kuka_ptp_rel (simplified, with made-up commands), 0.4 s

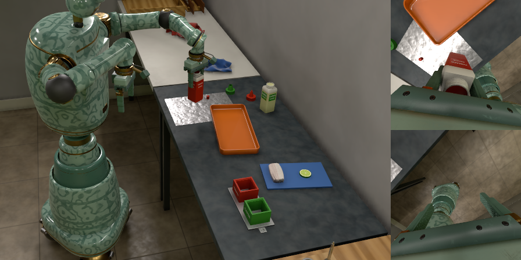R joints 136 60 -104 132 -100 114 -147, 334 -239 1126, 0 0 -100, 0 -100 0, 110. L joints 99 32 -88 89 127 -112 60, 532 157 1014, 1 0 -100, -55 -84 0, 53. Torso joints 322. Base. Camera 822 -1677 2053, -12 81 -57, 98 18 4

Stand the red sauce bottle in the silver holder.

R: PTP_REL {A1 0.01, A2 0.05, A3 -0.01, A4 0.02, A5 -0.01, A6 0.01, A7 -0.03}
L: PTP_REL {A1 0.05, A2 -0.12, A3 0.00, A4 -0.16, A5 0.05, A6 -0.05, A7 -0.02}
L: GRIP(48.8)
SET_base({forward 26.0, left -15.4, turn_left -2.28})
